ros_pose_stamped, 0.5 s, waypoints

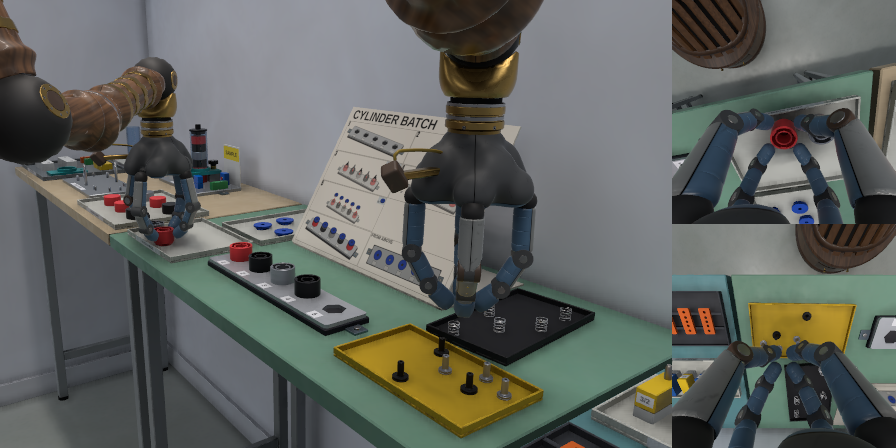R 519 -384 114, 0 0 -100, 71 70 0, 18, tips 0 -19 179, 18 0 178, 0 19 179, -18 0 178. L 460 337 38, 0 0 -100, -54 84 0, 47, tips 0 33 179, 33 0 179, 0 -33 178, -33 0 178. Base. Camera 11 -828 371, 58 77 -26, 80 -60 1
right_pose: {position: {x: 0.5189, y: -0.3842, z: 0.1145}, orientation: {x: -0.385, y: -0.923, z: 0.001, w: 0.001}}
right_gripper: {position: 0.0177}
right_thumb: {thumb_x: 0.0000, thumb_y: -0.0186, thumb_z: 0.1790}
right_index: {index_x: 0.0184, index_y: -0.0001, index_z: 0.1783}
right_middle: {middle_x: 0.0000, middle_y: 0.0187, middle_z: 0.1787}
right_ring: {ring_x: -0.0184, ring_y: -0.0001, ring_z: 0.1783}
left_pose: {position: {x: 0.4598, y: 0.3370, z: 0.0382}, orientation: {x: 0.281, y: -0.960, z: -0.002, w: 0.000}}
left_gripper: {position: 0.0468}
left_thumb: {thumb_x: 0.0000, thumb_y: 0.0331, thumb_z: 0.1787}
left_index: {index_x: 0.0331, index_y: -0.0002, index_z: 0.1791}
left_middle: {middle_x: 0.0001, middle_y: -0.0334, middle_z: 0.1784}
left_ring: {ring_x: -0.0333, ring_y: 0.0005, ring_z: 0.1785}
base: {forward: 0.0000, left: 0.0000, turn_left: 0.000}

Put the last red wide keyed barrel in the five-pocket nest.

right_pose: {position: {x: 0.5189, y: -0.3843, z: 0.1144}, orientation: {x: -0.387, y: -0.922, z: 0.001, w: 0.000}}
right_gripper: {position: 0.0182}
right_thumb: {thumb_x: 0.0000, thumb_y: -0.0192, thumb_z: 0.1792}
right_index: {index_x: 0.0187, index_y: -0.0001, index_z: 0.1785}
right_middle: {middle_x: 0.0000, middle_y: 0.0190, middle_z: 0.1789}
right_ring: {ring_x: -0.0187, ring_y: -0.0001, ring_z: 0.1785}
left_pose: {position: {x: 0.4599, y: 0.3370, z: 0.0378}, orientation: {x: 0.275, y: -0.962, z: -0.002, w: 0.000}}
left_gripper: {position: 0.0375}
left_thumb: {thumb_x: 0.0000, thumb_y: 0.0281, thumb_z: 0.1787}
left_index: {index_x: 0.0271, index_y: -0.0002, index_z: 0.1791}
left_middle: {middle_x: 0.0001, middle_y: -0.0294, middle_z: 0.1784}
left_ring: {ring_x: -0.0293, ring_y: 0.0005, ring_z: 0.1785}
base: {forward: 0.0000, left: 0.0001, turn_left: -0.001}
